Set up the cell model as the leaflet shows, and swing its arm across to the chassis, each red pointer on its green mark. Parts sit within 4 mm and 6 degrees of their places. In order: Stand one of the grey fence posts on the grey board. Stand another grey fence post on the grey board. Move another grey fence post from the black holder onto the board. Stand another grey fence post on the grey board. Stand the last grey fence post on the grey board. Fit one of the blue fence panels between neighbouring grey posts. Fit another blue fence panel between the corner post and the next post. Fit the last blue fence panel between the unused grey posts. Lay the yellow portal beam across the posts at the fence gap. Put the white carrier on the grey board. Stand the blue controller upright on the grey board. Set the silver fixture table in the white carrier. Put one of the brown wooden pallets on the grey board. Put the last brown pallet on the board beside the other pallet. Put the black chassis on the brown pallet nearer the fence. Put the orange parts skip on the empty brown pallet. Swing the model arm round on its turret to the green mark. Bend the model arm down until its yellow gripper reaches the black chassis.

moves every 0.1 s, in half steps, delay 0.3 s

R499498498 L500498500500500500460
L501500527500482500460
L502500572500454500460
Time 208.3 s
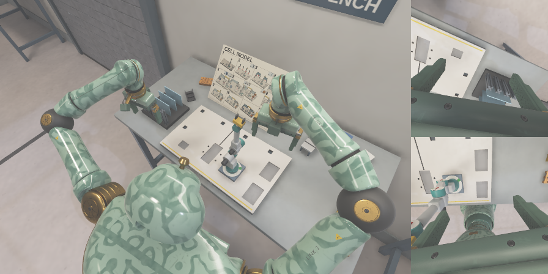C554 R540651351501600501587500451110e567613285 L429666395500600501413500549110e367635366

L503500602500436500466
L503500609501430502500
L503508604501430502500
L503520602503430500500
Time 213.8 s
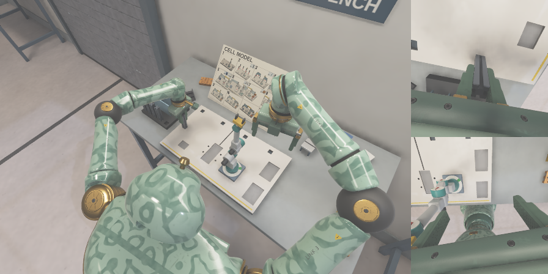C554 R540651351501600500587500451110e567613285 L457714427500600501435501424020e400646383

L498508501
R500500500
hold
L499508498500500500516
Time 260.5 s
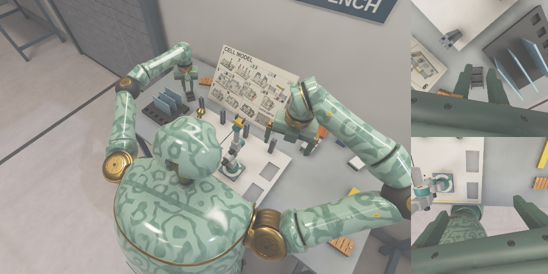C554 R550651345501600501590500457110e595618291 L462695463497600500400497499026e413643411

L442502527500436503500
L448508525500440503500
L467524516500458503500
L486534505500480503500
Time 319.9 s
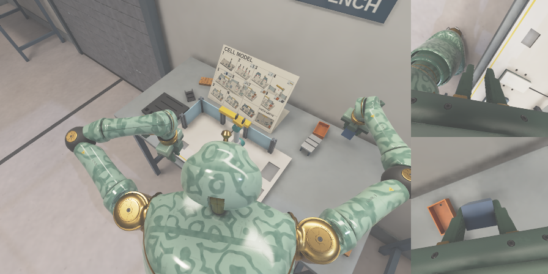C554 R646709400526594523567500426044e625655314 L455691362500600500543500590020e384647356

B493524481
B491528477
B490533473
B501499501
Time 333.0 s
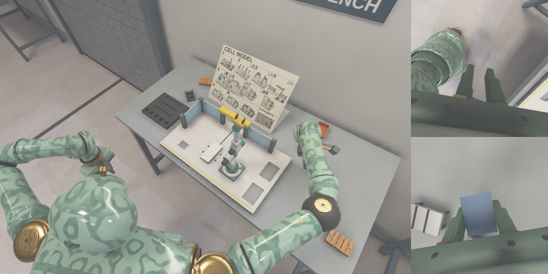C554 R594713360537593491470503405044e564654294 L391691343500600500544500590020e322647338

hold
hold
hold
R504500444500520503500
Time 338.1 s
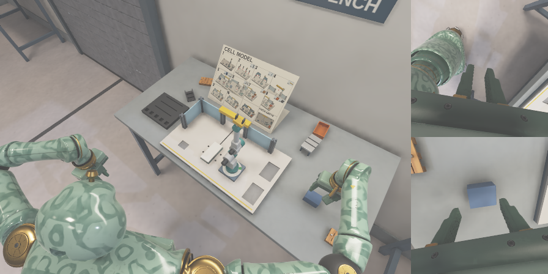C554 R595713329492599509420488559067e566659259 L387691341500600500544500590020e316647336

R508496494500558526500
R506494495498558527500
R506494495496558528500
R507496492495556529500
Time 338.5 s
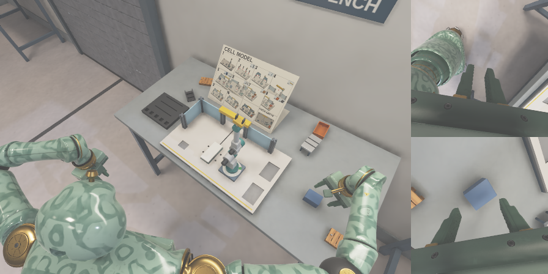C554 R596713328481596518459475588067e566660257 L387691341500600500544500590020e316647336

R507498492493554531500
R506498495492554532500
R506500495491554535500
R506502495490552536500
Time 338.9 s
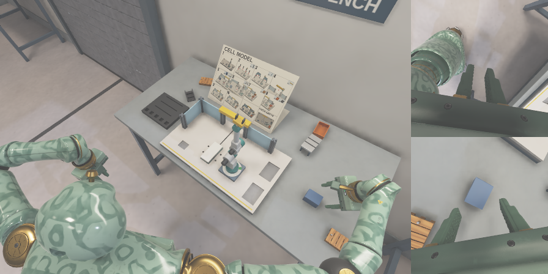C554 R598712327470592527507474596067e566660257 L387691341500600500544500590020e316647336

R505508496489548534500
R502518499490532523500
R499526498496516511500
R499518498
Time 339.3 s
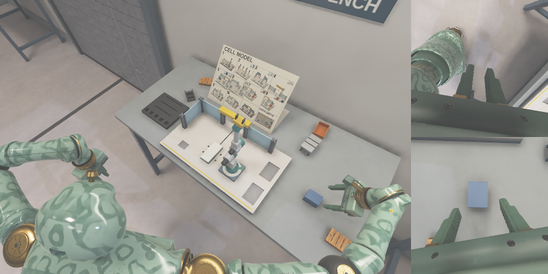C554 R599712326459584535551489585067e566661259 L387691341500600500544500590020e316647336

R500506497500500500500
hold
hold
R474514518
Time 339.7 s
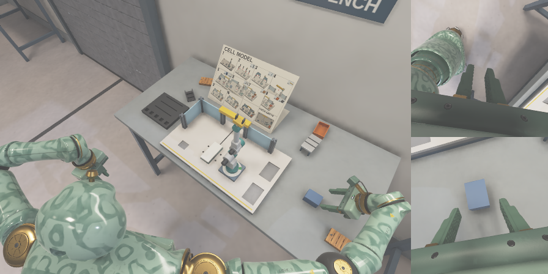C554 R599717326456581539565499576067e566663261 L387691341500600500544500590020e316647336

R452530532498500501500
R466548521
R491560507
R500546500
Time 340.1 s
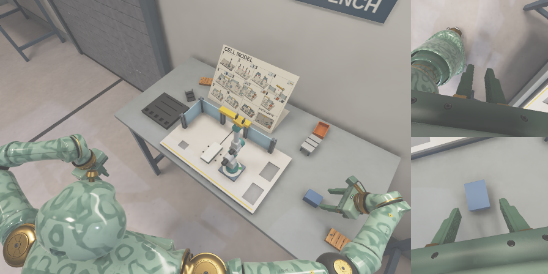C554 R597718327456581538565499576067e566663260 L387691341500600500544500590020e316647336

R502524499499500498466
R500508497
R499504498
hold
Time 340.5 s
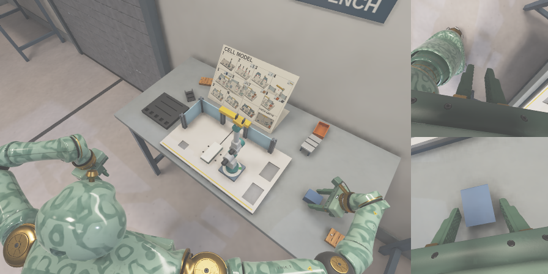C554 R592729330455581538565501576067e565666261 L387691341500600500544500590020e316647336

hold
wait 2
R499462498499496498500
R490422497496492495500
R458410495490482487500
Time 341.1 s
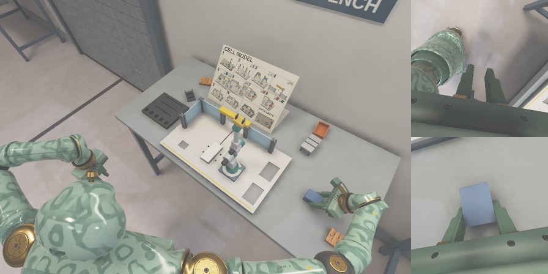C554 R592731330455581537565501576043e565667262 L387691341500600500544500590020e316647336

R425422492484472479500
R401452493483470475500
R384480494484470477500
R377496494486468475500
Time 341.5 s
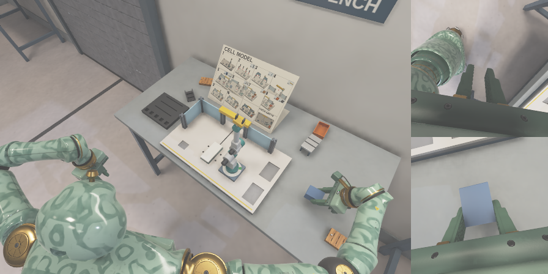C554 R589718330458585531559500581043e566662257 L387691341500600500544500590020e316647336

R377500494488468474500
R377500494488468474500
R377500494489468473500
R379502498492470473500
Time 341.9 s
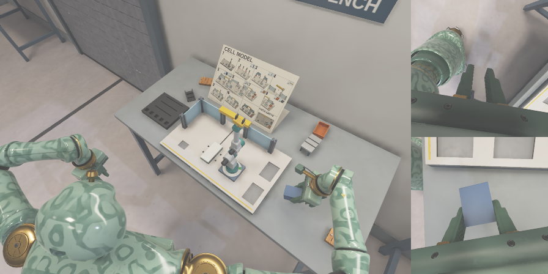C554 R565711329472595513540499592043e566660250 L387691341500600500544500590020e316647336

R380502499494470472500e499498577
R380500499495468471500e492498597
R383498500497468470500e483498615
R384500507499470470500
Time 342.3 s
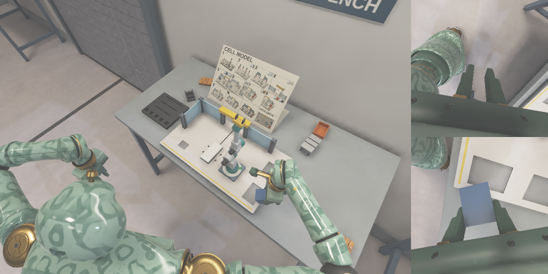C554 R542711328489599502520500598043e566661257 L387691341500600500544500590020e316647336

R385498518502470470500
R391498536504470472500
R399496556504470472500
R411496577506470472500e385452625
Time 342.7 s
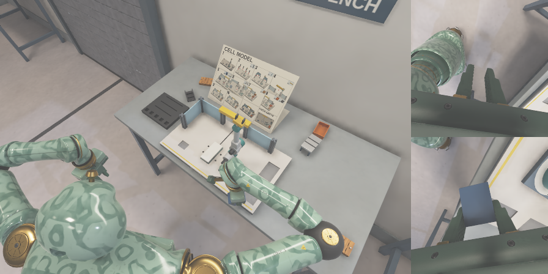C554 R512712329515599501494500600043e561660283 L387691341500600500544500590020e316647336

R421496594509468473500e382444599
R432494608512468473500e384450575
R440494615513470475500e387458557
R445494619516470475500e394464542
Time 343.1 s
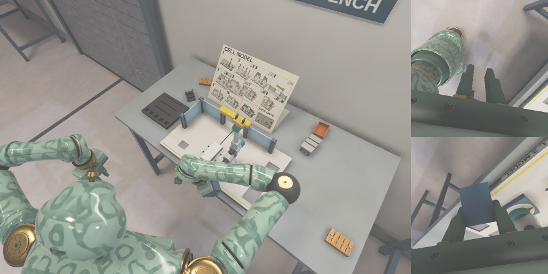C554 R489712340535593509472501596043e540653315 L387691341499600500544500590020e316647336

R446494620517468477500e395468531
R445492621517468477500
R445494621520468477500e404504519
R445504621521466478500e411516513
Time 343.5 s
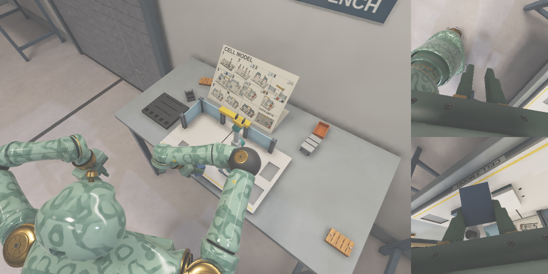C554 R475711365550582527451501587043e514643329 L387691341500600500544500590020e316647336

R446514613521468481500e419532510
R463532577516476488500
R484544538509484493500
R497532515505492496500
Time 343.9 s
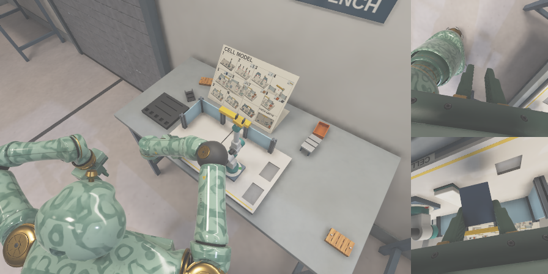C554 R462711391555567550432501574043e491643333 L387691341500600500544500590020e316647336

hold
hold
hold
hold
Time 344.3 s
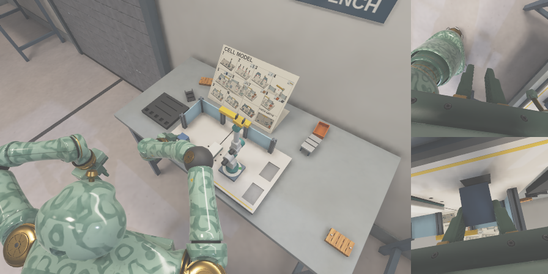C554 R456718402553558561424501565043e482651335 L387691341500600500544500590020e316647336

hold
hold
R502500499
hold
R502498499
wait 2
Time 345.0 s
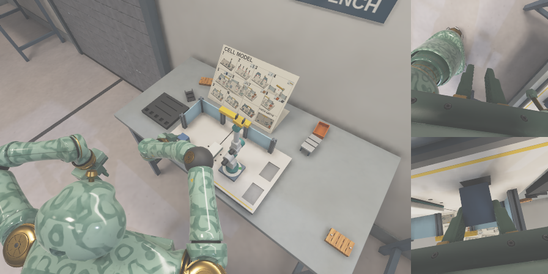C554 R456718402553559561424501565043e483652335 L387691341500600500544500590020e316647336

R492498496504498502500
R484496492505498504500
R488496494
hold
hold
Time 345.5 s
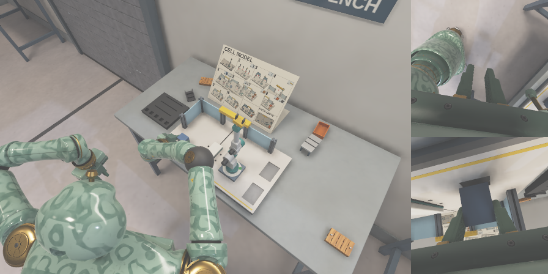C554 R455718402552558563424499564043e483652335 L387691341500600500544500590020e316647336

hold
R500502500
R500508500
R499510498
R499510498
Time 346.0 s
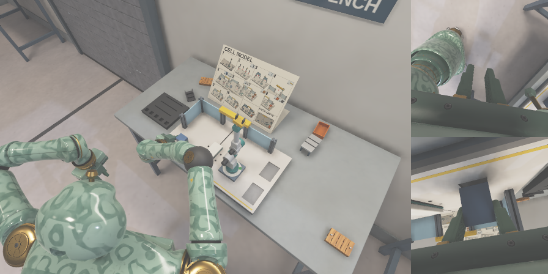C554 R454718401552558563423498564043e482651335 L387691341500600500544500590020e316647336

R499510498
R500514500500500500500
hold
R500506500
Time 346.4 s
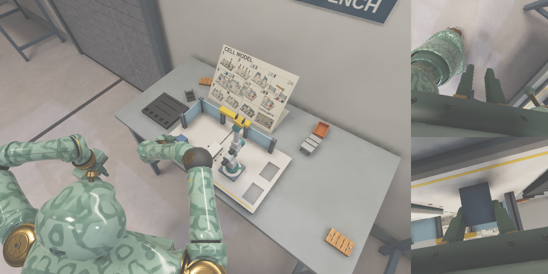C554 R454720401552558563424498564043e482653335 L387691341500600500544500590020e316647336

hold
hold
R500504500500500500517
R500502500
hold
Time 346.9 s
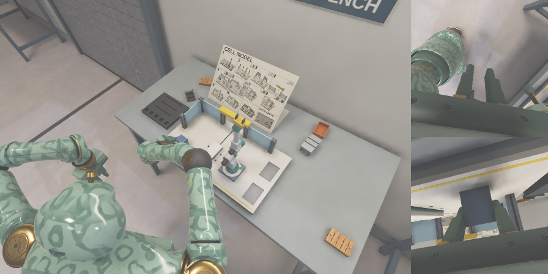C554 R454721401552558563424498565043e481654335 L387691341500600500544500590020e316647336

hold
hold
hold
hold
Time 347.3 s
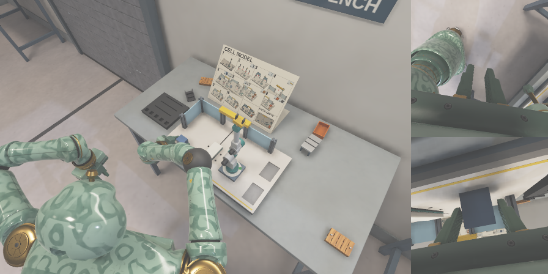C554 R454721402552558563424498565060e481654335 L387692341500600500544500590020e316647336

hold
hold
hold
R499498498
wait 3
R500456500 L517500545498488494500
R504420492497500502500 L533500591497478490500
R523440454486500511500 L536500609496474488500
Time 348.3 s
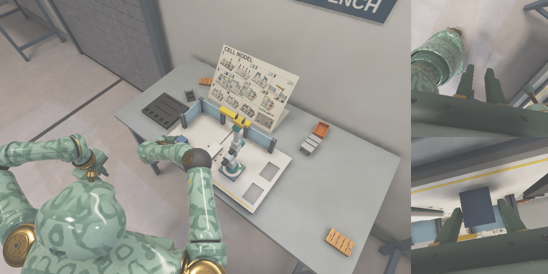C554 R454721401552558563424498565060e481654335 L387691341500600500544500590020e316647336

R542478414478500520500 L537500606496474488500
R552496394473502524500 L538500607497472487500
R553506388470502523500 L539500609499472486500
R551508390468502525500 L537500610502472486500
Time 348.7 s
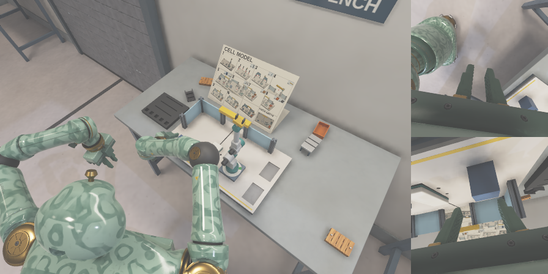C554 R457710395548564559423498564060e487644334 L394691360507600497529500596020e320649340

R551506390468500525500 L536498609502472486500
R551506387468500525500 L537498610502474486500
R550506388468502525500 L537498610503474485500
R548504389470502523500 L537500610505472486500
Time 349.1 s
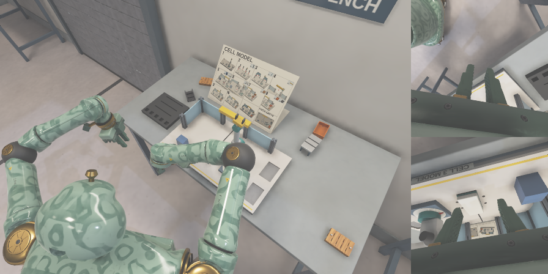C554 R469710372535583544424498564060e512639328 L402691384518598498509501600020e330652347

R550504388470500523500 L535500607505472486500
R550504388468500525500 L532498594504476489500
R547504390468500525500 L525498574505482491500
R539506404473500521500 L515498542505488494500
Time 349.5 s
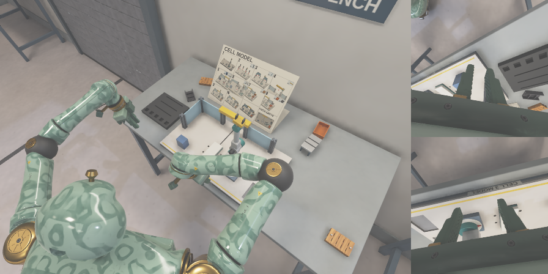C554 R480711348519595524424499565060e536641316 L410691409528596502489501599020e345654354

R530508424478500517500
R516506455
R506502485494502502500
L498500501
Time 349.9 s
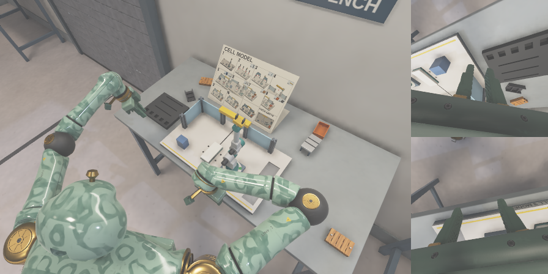C554 R491712327503600505423499564060e554647297 L415691422533594507478501597020e360654357

R499500498
hold
B501500498
R500500500 B503500494
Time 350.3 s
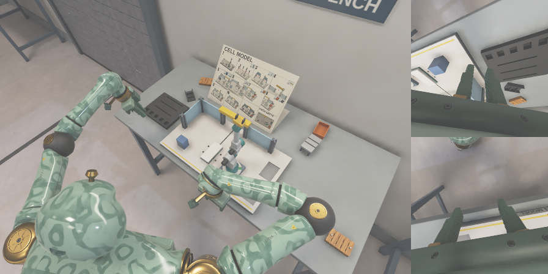C554 R492713323500600500424500565060e557649291 L414691422533594508477500597020e360655357

B504501489
B506501485
B508501481
B510502477
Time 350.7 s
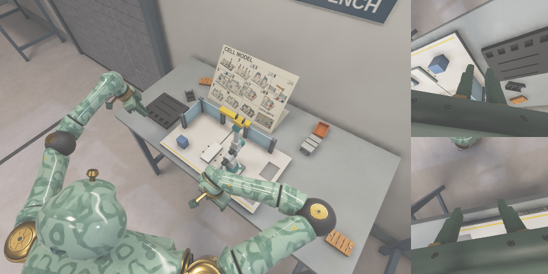C554 R493713323500600500425500566060e558649291 L417691423533594508478500598020e361655358

B511502473
B513502469
B515502465
B515502462
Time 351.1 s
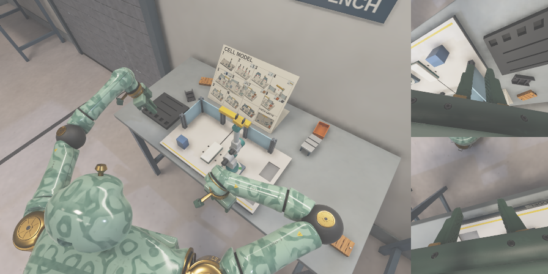C554 R498713322500600500429500571060e560649286 L429691427534594505485500599020e368655365

B517503459
B518503457
B519503454
B520503451
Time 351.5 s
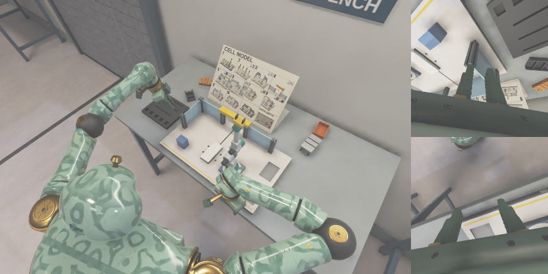C554 R507713320500600500438500578060e565649278 L450691432534594502496500600020e381655376

B521503449
B522503448
B523503446
B523503446
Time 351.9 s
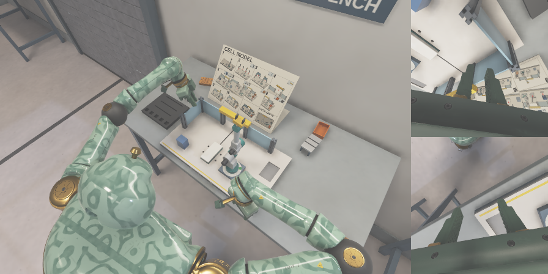C554 R517713316500600500448500585060e569649266 L474691435534594497509500600020e401655389

B522503446
B522503445
B523503445
B523503447
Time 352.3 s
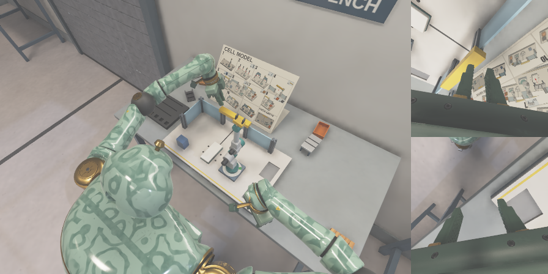C554 R530713309500600500465500594060e571649252 L510691433533594491527500596020e427655401

B522503447
B521503448
B521503450
B520503453
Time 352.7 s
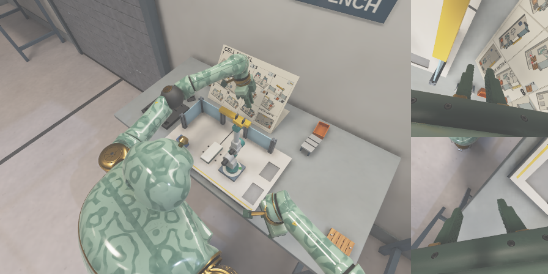C554 R541713300500600500481500598060e572649237 L541691426531594486543500590020e455655408

B519503455
B518502457
B517502459
B515503462
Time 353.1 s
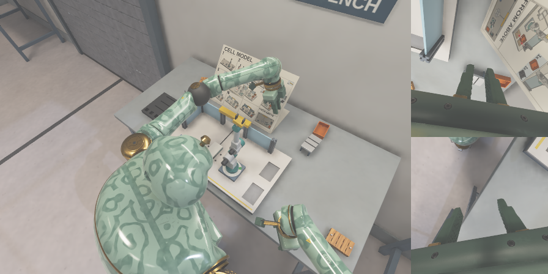C554 R549713291500600500496500600060e570649223 L569691415528594481556500583020e481655411

B514502466
B513502470
B511502474
B509501477
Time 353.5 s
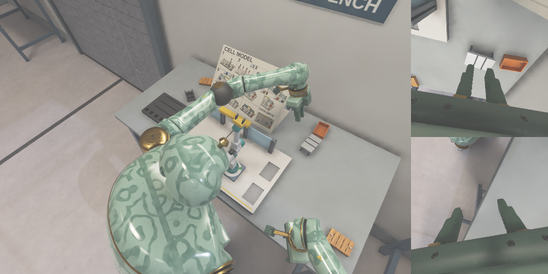C554 R554713282500600500508500600060e567649212 L589691403526594478566500575020e502655410

B507501482
B506501486
B504501490
B502501495
